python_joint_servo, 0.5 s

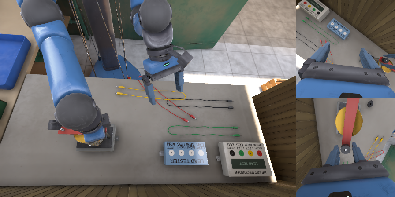R joints -11 60 41 0 -100 -81, 719 -96 265, 0 0 -100, -100 -3 0, 41. L joints -12 35 101 -13 -102 -164, 685 140 369, 58 10 -81, 18 -98 1, 94. Torso joints 777. Camera 835 -9 780, -33 20 -92, 29 95 10
right.servo_j([-0.186, 1.040, 0.710, -0.002, -1.750, -1.411])
right.gripper.move(0.041)
left.servo_j([-0.204, 0.612, 1.766, -0.224, -1.777, -2.866])
left.gripper.move(0.094)
torso.move(0.777)

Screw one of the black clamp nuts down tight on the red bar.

right.servo_j([-0.186, 1.040, 0.709, -0.002, -1.749, -2.478])
right.gripper.move(0.001)
